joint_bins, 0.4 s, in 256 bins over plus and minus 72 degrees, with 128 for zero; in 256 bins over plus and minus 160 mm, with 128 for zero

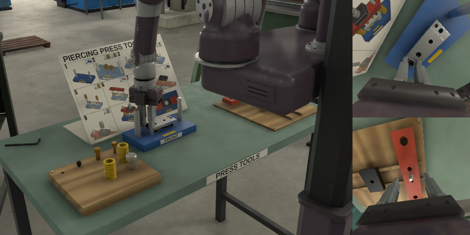R joints 29 64 25 67 1 24 64, 451 -407 42, 0 0 -100, 100 -7 0, 64. L joints -14 60 31 69 1 20 129, 468 85 35, 0 0 -100, -90 -43 0, 20. Torso joints 885. Base. Camera -466 813 594, 67 -61 -42, -68 -73 -2

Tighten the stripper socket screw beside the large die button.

128 128 128 128 128 128 128 173 128 127 128 129 128 127 180 55 128 128 128 128
